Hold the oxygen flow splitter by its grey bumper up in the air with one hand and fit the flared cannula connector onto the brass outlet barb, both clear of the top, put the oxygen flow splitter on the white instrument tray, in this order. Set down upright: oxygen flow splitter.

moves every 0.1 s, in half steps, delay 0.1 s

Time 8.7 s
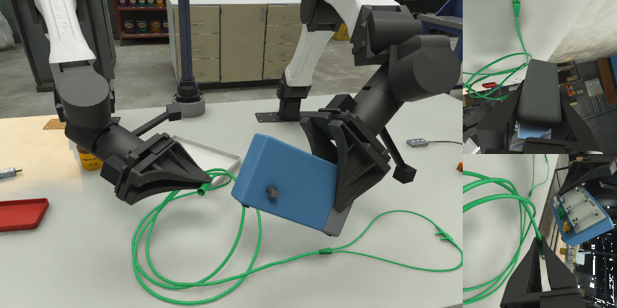C532 R493570350587535466537407501009 L532575335434561456527465410047

R489496505479470480500 L399418430447536521500
R489498507483472481500 L405420441451534520500
R491496504486474483500 L415418447453530520500
R494490499486480485500 L432420457459524516500
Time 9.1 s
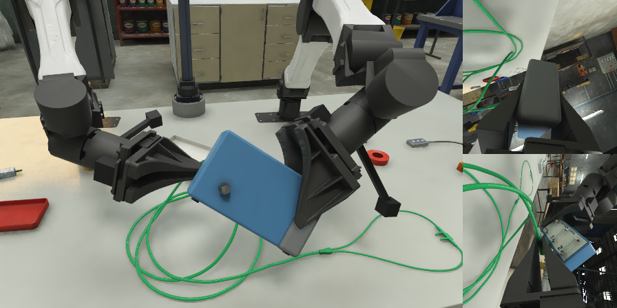C532 R492567351596518479522405520009 L518573325423549459516452414047

R495486497489486488500 L446422466464520515500
R497488497492492492500 L461424475468516512500
hold
L475426483
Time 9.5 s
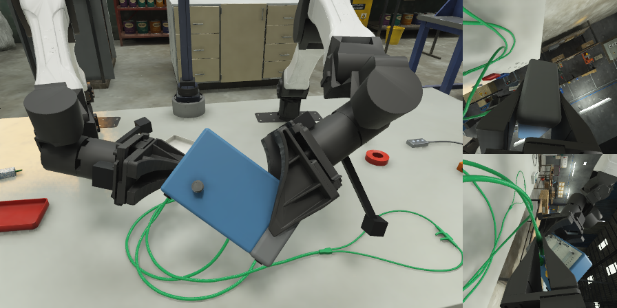C532 R491565352599510487513405528009 L511573321419543460512446417047

hold
R498502492
R493504487496500499500
R486504483492502500500
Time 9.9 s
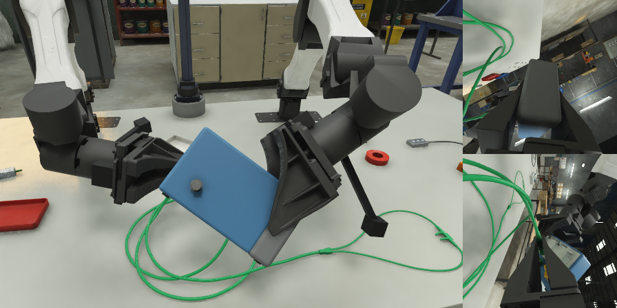C532 R491565352599509487513405529009 L511572321419543460512445417047

R485502481492502500500
R488502482494500499500
R493502487496500499500
R494502493
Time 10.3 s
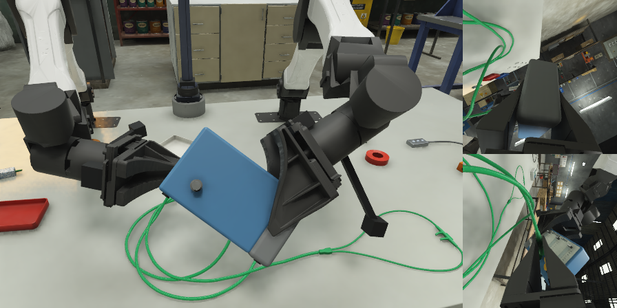C532 R489565349599509485513406532009 L511572321419543460512445417047

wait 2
R494504493
R492504492 L476428485
R493502487500500500500
R494502485
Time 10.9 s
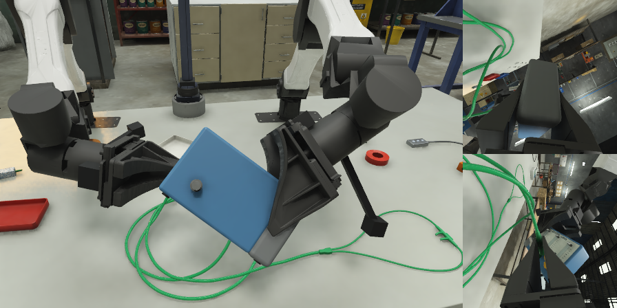C532 R488565349598509485513406533009 L511572321419543460512445417047

R496502483
R494498477498500500500 L474434488478514511500
R491472455487508497500 L462458505486518512500
R485438432472520496500 L449488527498524511500
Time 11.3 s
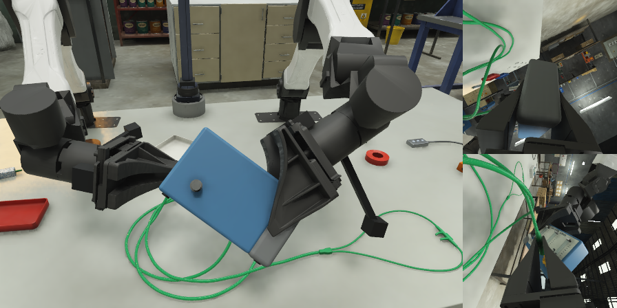C532 R487564346598509485514406533009 L511572320419542460512445417047

R480392416458534504500 L440512548509528510500
R480354410447544517500 L436532559515530511500
R484342407446550525500 L435536561
R487340411450550531500 L436530559
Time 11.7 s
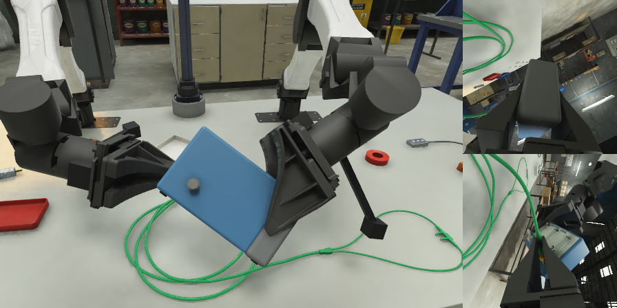C532 R487563343597517482522409535009 L510573321418542462509444418047

R490354410452546530500 L434530557
R492366409452540524500 L434532559519526512500
R485360413444524489500 L433532562519528512500
R476354419436506450500 L433538564
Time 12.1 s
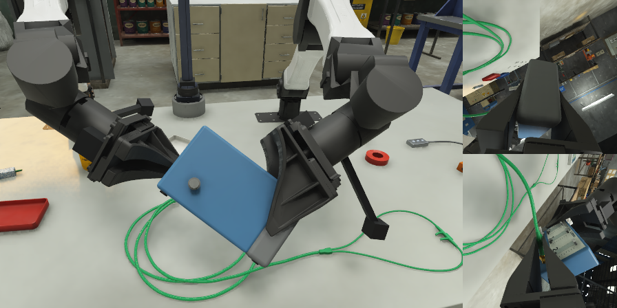C532 R487562342583548471555421526009 L510572320418542461510444418047

R473374422435500427500 L432542568521530511500
R469392423437504419500 L429546571523530511500
R465392422442512415500 L426542576526532512500
R460390421449518416500 L422540579
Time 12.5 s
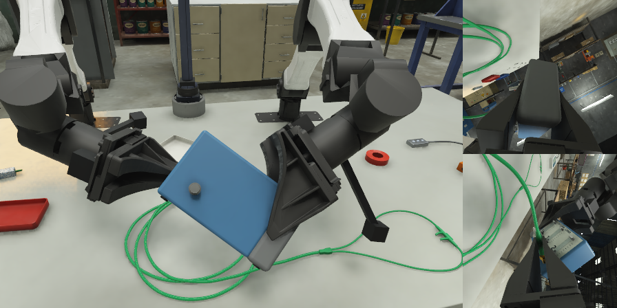C532 R487564341596518478525408531009 L510574320419543461510444418047

R458390422451526436500
R457392424457534457500
hold
hold
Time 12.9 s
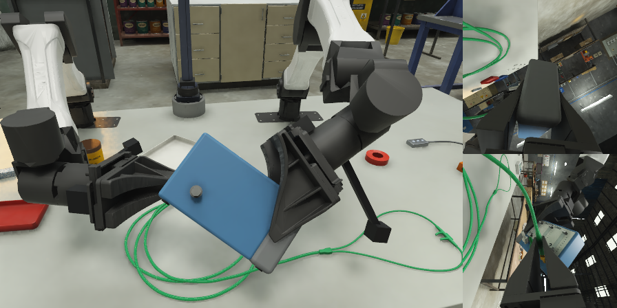C532 R487564341599493485499407536009 L510573319419543460510443419047

R468376419461548501500 L426542569521532511500
R478362417457554527500 L432542558516530508500
R480356418461560544500 L435536553514528509500
R485354419462558546500 L436524551513526509500
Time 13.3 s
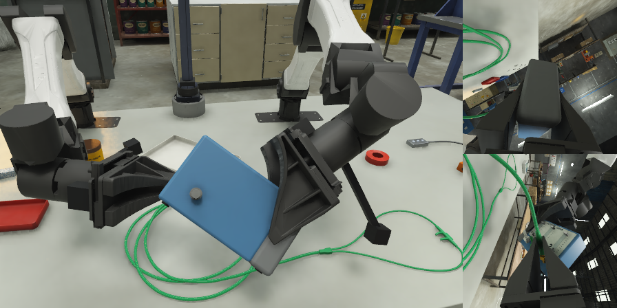C532 R488565341598504482511408537009 L511574319419543460510443419047

R490366418462554548500 L438520548
R490380418463546542500 L440520548513526509500
R484370424453530503500 L436520551
R476360428442510456500 L439526552514526509500
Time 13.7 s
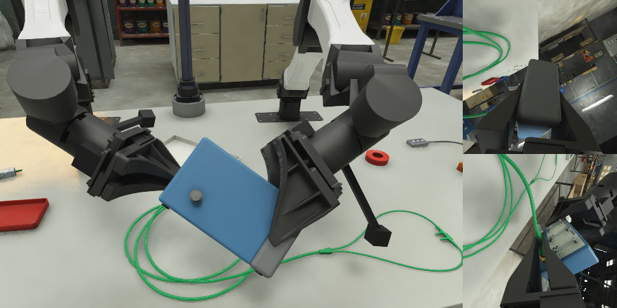C532 R488565340581548468556421524009 L510574319419542460510442419047

R472378427439500428500 L439534556516526508500
R467392426440502422500 L435538563518528508500
R462384419439510418500 L429546573523530511500
R456374414442518422500 L425556580527532510500
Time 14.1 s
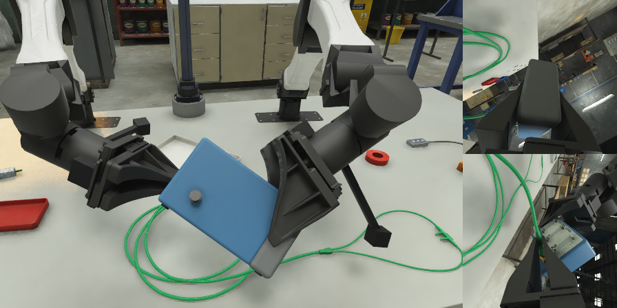C532 R488566340595518475526408530009 L511575319419543460510442419047

R462358421445530460500 L426546576525530510500
R472346429448540506500 L430536568521530511500
R477344431455548534500 L431530564519530512500
R481348429459550545500 L432524560517528512500
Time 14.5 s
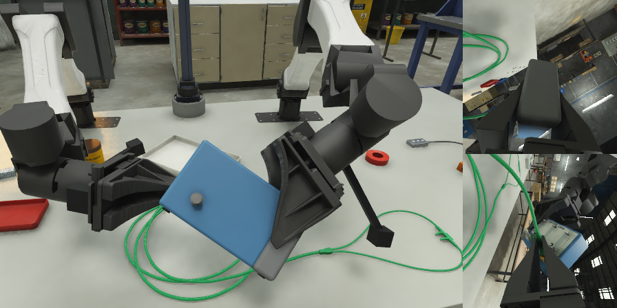C532 R488565339598506479514408536009 L511575318420543458510441420047

R488364425464548546500 L436520557
R489376422464542540500 L437518554515526511500
R482366426453528501500 L438518556
R476358428442510456500 L438524556515526511500
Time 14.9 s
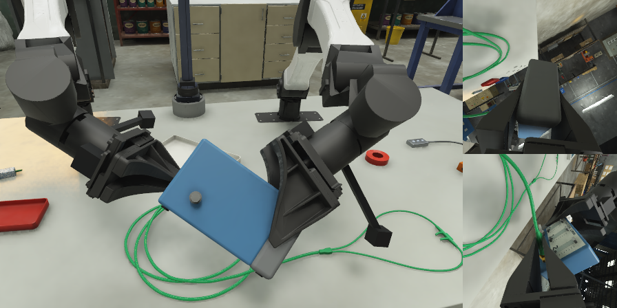C532 R487565339581549468557421524009 L510574318419543460510442419047

R474374428439500428500 L438532560518528508500
R470388427440502422500 L436538567521528509500
R462380419438510416500 L430544575525530510500
R458370413439520420500 L427552582528532512500
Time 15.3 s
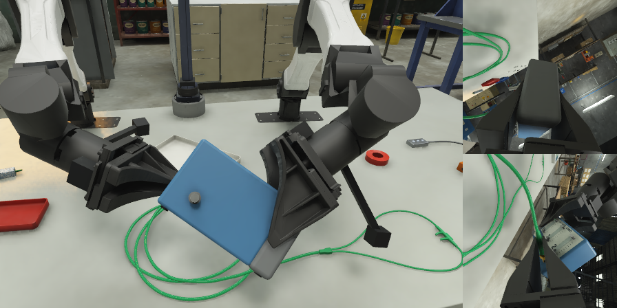C532 R487566339593524474531410529009 L510575318419543460509442419047

R465356422442528456500 L428546577526532512500
R472344429448538498500 L430534568521530511500
R474342428452544524500 L430532566521530511500
R477348431458544531500 L433524562517528512500
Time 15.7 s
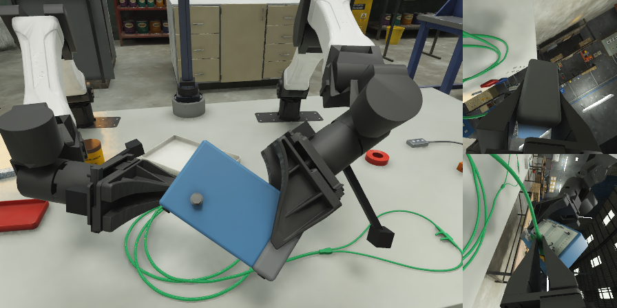C532 R488565339598505480512407536009 L511574318420543458510441420047

R487382454468532522500 L448494541507522513500
R493422479482516511500 L461460518495518512500
R499460504499502502500 L477428499482512512500
R505486521509496502500 L490400484472506511500
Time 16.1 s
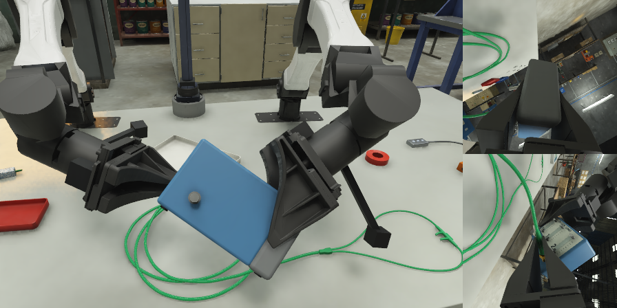C532 R487566339592528474535411530009 L511575318419543459510442419047

R504494526511496503500 L494388477468506512500
R501494520 L490386476465506510500
R498476507502500501500 L480402484470510511500
R496458493491504498500 L479420491476512510500
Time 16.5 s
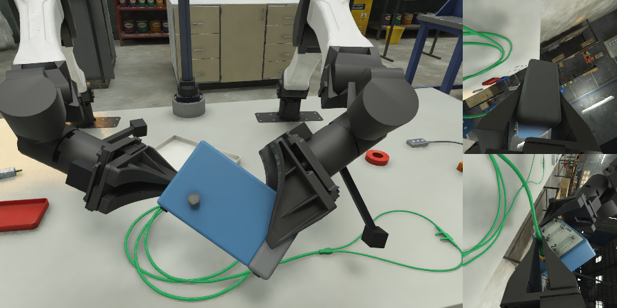C532 R488566341593529476535411528009 L511575318419543459511443419047

R500456492489504498500 L480422493478512510500
R500458492 L480424493
hold
hold
